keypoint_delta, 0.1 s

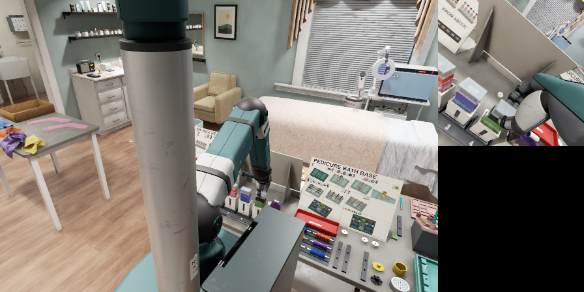R 210 767 984, -7 100 4, 53 1 85, 20, tips 16 29 124, 21 63 125, 5 64 125. Base. Camera 958, 1 46 89, 100 -1 0

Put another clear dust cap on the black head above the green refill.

R500509500508500513492500488t502517495i500489496m499495499 B500500500
